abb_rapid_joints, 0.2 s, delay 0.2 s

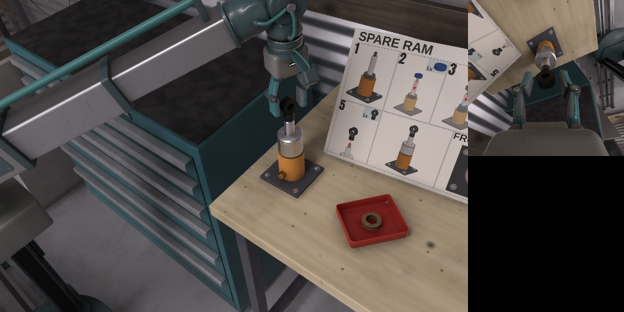R joints -54 106 196 196 0 -106 -101, 529 661 1096, -1 0 -100, -41 -91 0, 49. Torso joints 597. Base. Camera 960 117 1646, -54 47 -70, 74 66 -13
MoveAbsJ [-54.1,106.2,195.5,195.5,0.2,-106.4,-101.4], vmax, fine, tool0;
g_MoveTo 48.8;
Set_torso [596.5];
Set_base [0.0,0.0,0.0];

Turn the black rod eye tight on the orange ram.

g_MoveTo 2.7;
